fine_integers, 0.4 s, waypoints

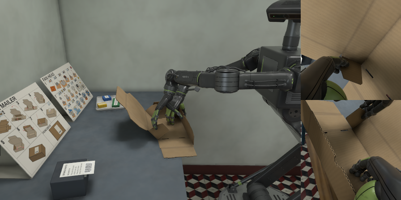R 515 -80 22, -14 0 -99, 75 66 -10, 83, tips 16 -5 124, 21 94 126, 4 93 124, -13 89 122, -27 89 109. L 573 98 92, -38 38 -84, -93 -17 34, 96, tips 15 19 120, 22 -113 120, 2 -113 122, -12 -113 118, -28 -110 98. Base. Camera 610 1115 605, 5 -93 -36, -100 -4 -2
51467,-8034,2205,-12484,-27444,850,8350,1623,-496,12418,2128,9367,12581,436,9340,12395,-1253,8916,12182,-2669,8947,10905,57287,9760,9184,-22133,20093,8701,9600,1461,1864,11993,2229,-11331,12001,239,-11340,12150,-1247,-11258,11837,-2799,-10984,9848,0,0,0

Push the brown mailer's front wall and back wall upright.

51183,-8341,1031,-12374,-27183,1292,6252,1497,983,12559,2105,8845,12581,442,9039,12477,-1257,8895,12182,-2715,9088,10845,54390,9322,8383,-22235,19979,8657,9600,1469,1852,11998,1924,-10992,12195,539,-11140,12250,-1237,-11196,11844,-2873,-11077,9786,-6,-2,1
